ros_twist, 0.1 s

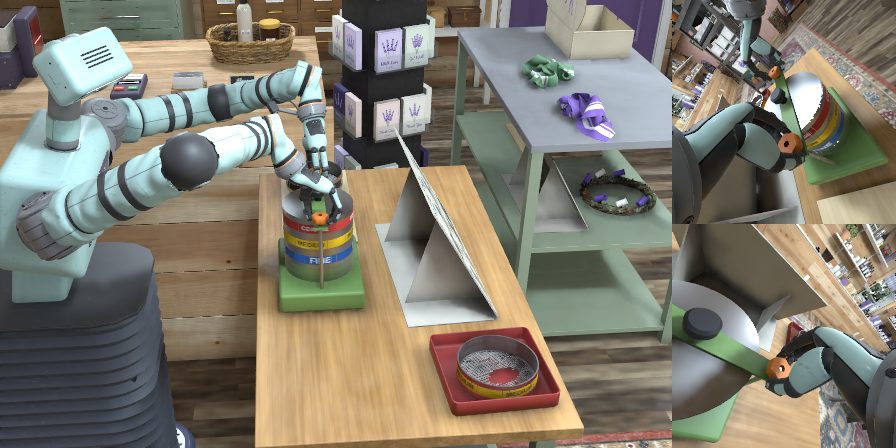R 555 -67 1004, 0 1 -100, 97 -26 0, 28, tips 12 20 104, 18 60 105, 3 60 105. L 556 130 1004, 1 0 -100, -27 96 0, 27, tips 16 -20 104, 18 -60 105, 3 -59 105. Base. Camera 487 -1530 1847, 6 86 -51, 100 -7 -1

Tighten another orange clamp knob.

right_twist: {linear: {x: -0.001, y: -0.005, z: 0.000}, angular: {x: 0.00, y: -0.02, z: -0.03}}
right_gripper: {position: 0.030}
right_thumb: {thumb_x: 0.000, thumb_y: 0.000, thumb_z: 0.000}
right_index: {index_x: 0.000, index_y: 0.000, index_z: 0.000}
right_middle: {middle_x: 0.000, middle_y: 0.000, middle_z: 0.000}
left_twist: {linear: {x: 0.000, y: 0.000, z: 0.000}, angular: {x: -0.02, y: 0.00, z: -0.05}}
left_gripper: {position: 0.029}
left_thumb: {thumb_x: 0.002, thumb_y: 0.010, thumb_z: 0.000}
left_index: {index_x: 0.000, index_y: 0.000, index_z: 0.000}
left_middle: {middle_x: 0.000, middle_y: -0.012, middle_z: -0.001}
cmd_vel: {linear: {x: 0.000, y: 0.000}, angular: {z: 0.00}}
